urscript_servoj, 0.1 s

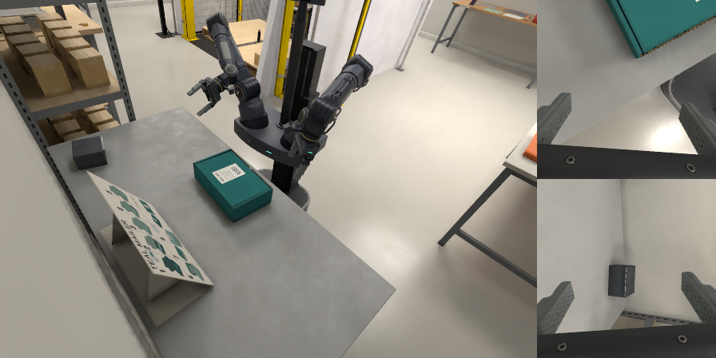R joints -83 -22 -51 147 62 -57 -164, 410 -204 224, 94 -7 -34, 34 -2 94, 110. L joints 39 10 31 84 -14 78 -55, 446 350 232, 14 -17 -98, -72 -69 1, 110. Torso joints 425. Base. Camera 1145 694 885, -61 -39 -69, -61 78 10
servoj([-1.4456, -0.3869, -0.8834, 2.5659, 1.0789, -0.9870, -2.8566]) # right
rq_move(1) # right
servoj([0.6827, 0.1691, 0.5404, 1.4642, -0.2455, 1.3626, -0.9524]) # left
rq_move(0) # left
set_torso([0.425])
set_base([0.000, 0.000, 0.0000])

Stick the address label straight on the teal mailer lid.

servoj([-1.4492, -0.3801, -0.8843, 2.5677, 1.0785, -0.9884, -2.8480]) # right
servoj([0.6829, 0.1712, 0.5397, 1.4626, -0.2464, 1.3620, -0.9525]) # left
set_base([0.000, 0.000, -0.0001])
